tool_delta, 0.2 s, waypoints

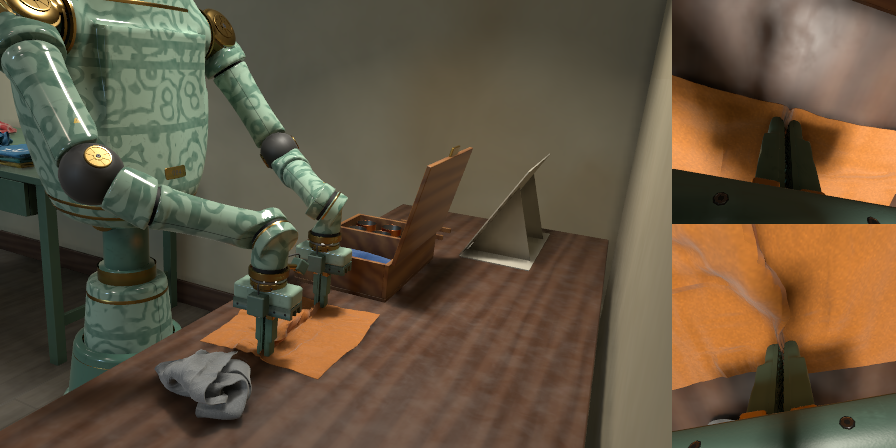R -92 500 922, -1 100 0, 93 0 -38, 3. L 0 500 1140, 0 100 -1, 92 -1 -40, 2. Base. Camera 516, 2 28 96, 100 -7 0

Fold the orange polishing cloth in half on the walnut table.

R499499481500500500497 L500500481500500500498 B500500500
